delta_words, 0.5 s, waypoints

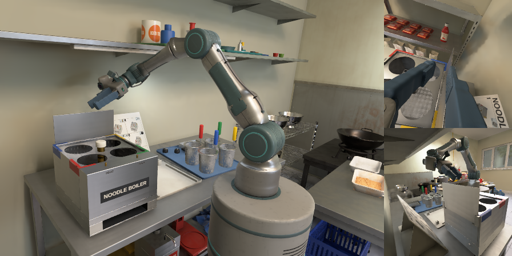R -400 218 1046, -62 52 -59, -69 1 73, 28. Base. Camera 602, 2 27 96, 100 -6 0

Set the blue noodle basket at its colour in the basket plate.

R right 131 down 35 away 30 tipaway 10 cw 7 tipright 12 open 18 B500500500
